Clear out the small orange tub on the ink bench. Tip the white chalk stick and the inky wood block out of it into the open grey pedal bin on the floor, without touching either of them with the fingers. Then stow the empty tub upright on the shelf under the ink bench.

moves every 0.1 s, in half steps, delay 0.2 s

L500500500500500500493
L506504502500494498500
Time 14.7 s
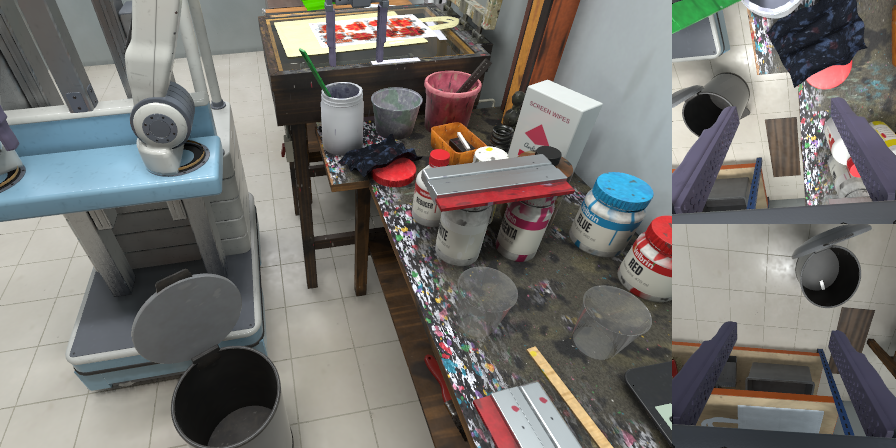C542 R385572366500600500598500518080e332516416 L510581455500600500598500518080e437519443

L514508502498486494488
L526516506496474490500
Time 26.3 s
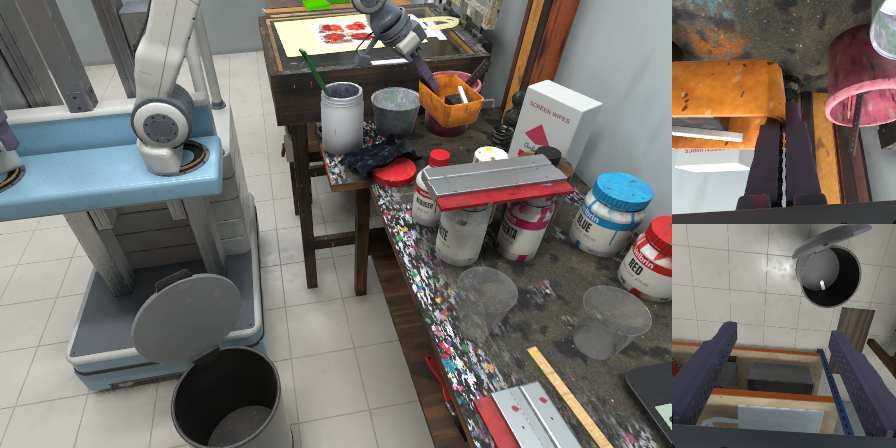C542 R385572366500600500598500518080e332516416 L549597464561578513471507596002e440520444

L400482384500524500500
L402496380498526502500
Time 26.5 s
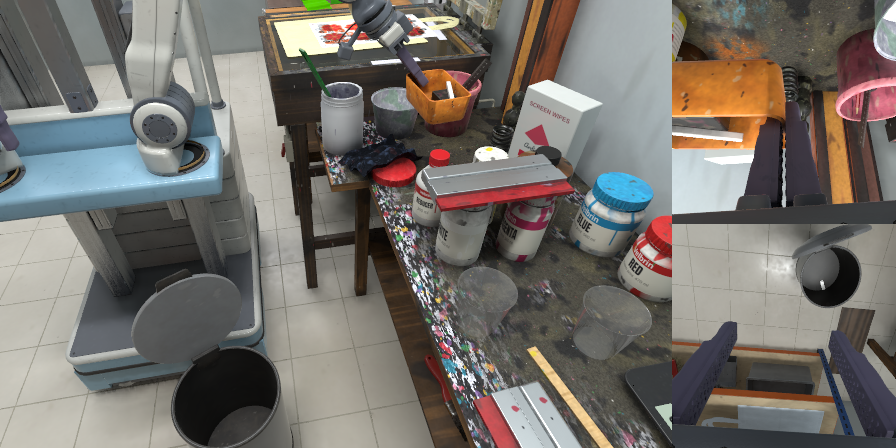C542 R385572366500600500598500518080e332516416 L541592456561578509477507597002e431517441

L406510376498528502500
L410520374498530502500
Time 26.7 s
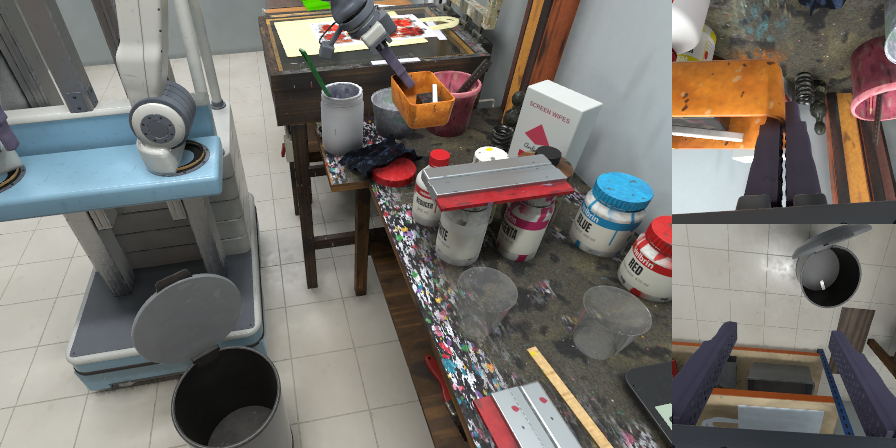C542 R385572366500600500598500518080e332516416 L531591445562578504485506599002e422516440

L416532370498532500500
L424540368498534500500
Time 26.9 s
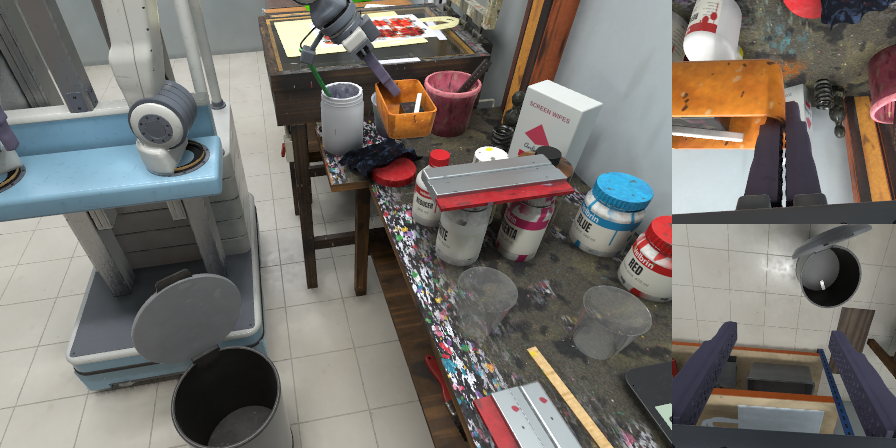C542 R385572366500600500598500518080e332516416 L523592435562579499492507599002e415516440

L430552366498536500500
L436558366498538500500
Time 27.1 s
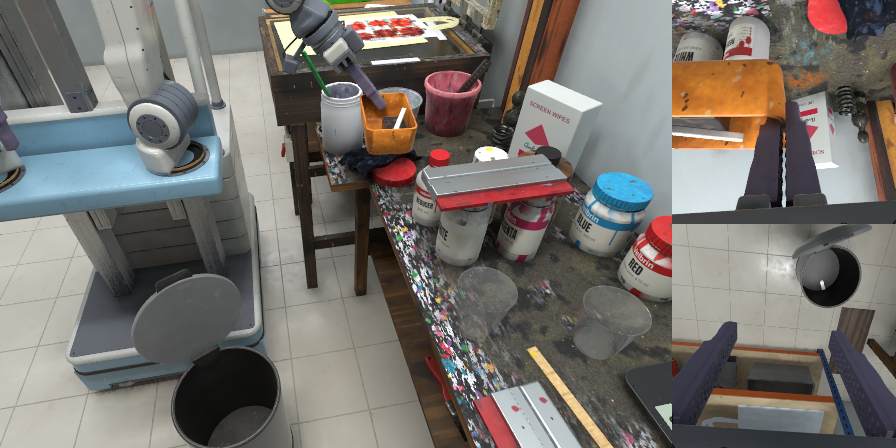C542 R385572366500600500598500518080e332516416 L517595425562578494501507600002e411516440

L440566372500538500500
L442570382500536502500
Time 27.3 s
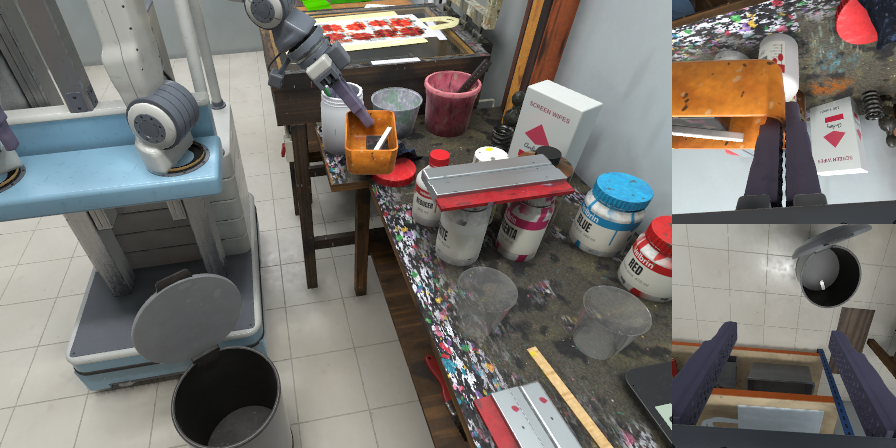C542 R385572366500600500598500518080e332516416 L511599415561578488511507599002e410516441

L448568402500532504500
L454558426502526506500
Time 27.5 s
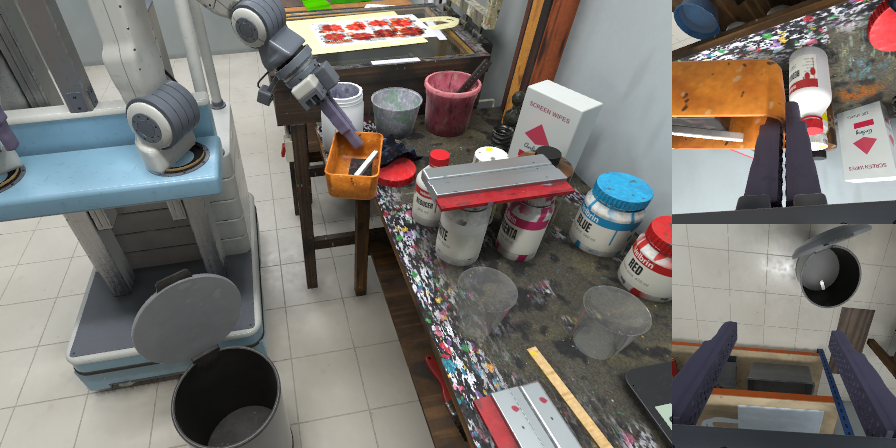C542 R385572366500600500598500518080e332516416 L507604405559578482521506598002e411516441

L470540452
hold
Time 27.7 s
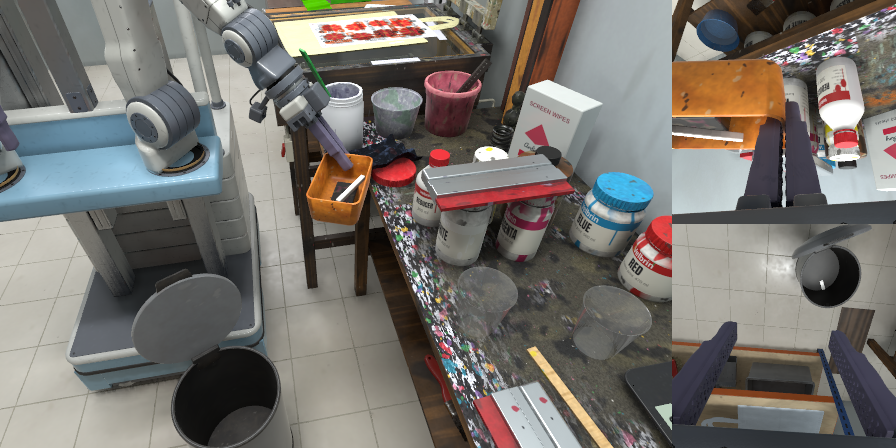C542 R385572366500600500598500518080e332516416 L504608400557579479527506596002e414516440

hold
hold
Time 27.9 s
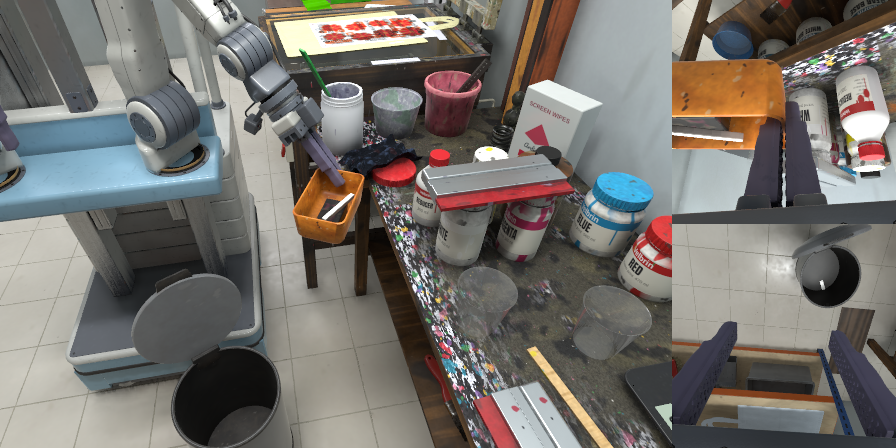C542 R385572366500600500598500518080e332516416 L501612396555580477532506595002e415516440

hold
L498500500
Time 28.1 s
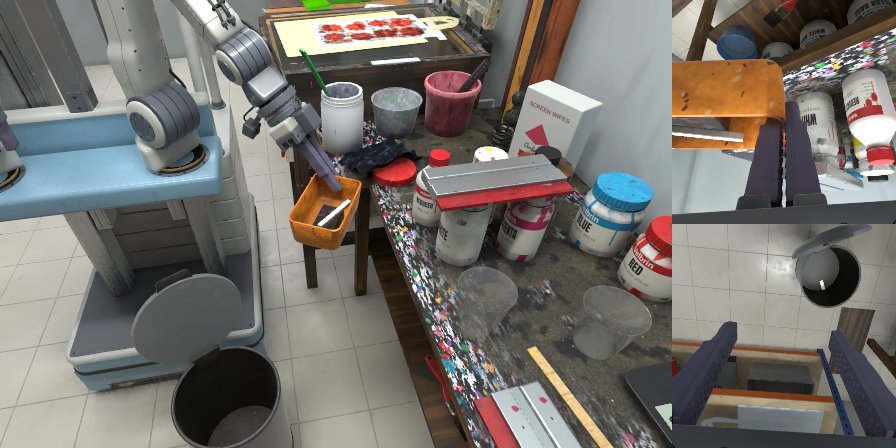C542 R385572366500600500598500518080e332516416 L501612396555580477532506595002e416516440

L490512494502502504500
L476534486506506512500
L456562476514512520500
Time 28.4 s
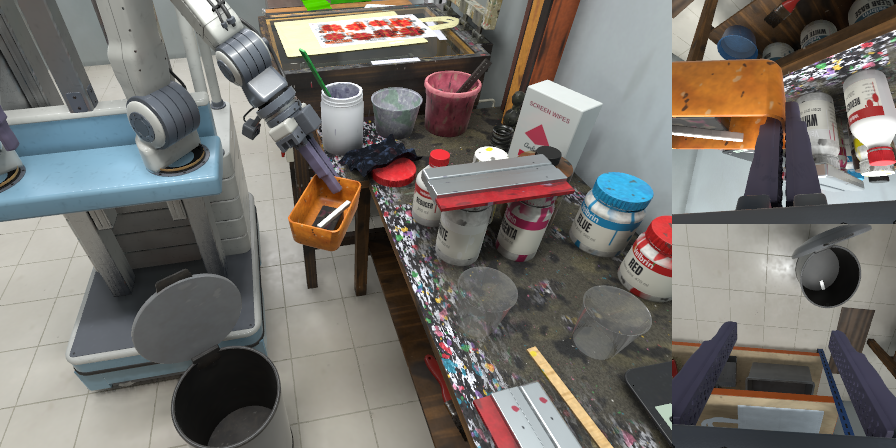C542 R385572366500600500598500518080e332516416 L501612396555580477532506595002e416516440

L436588468522516526500
L420606466528516532500
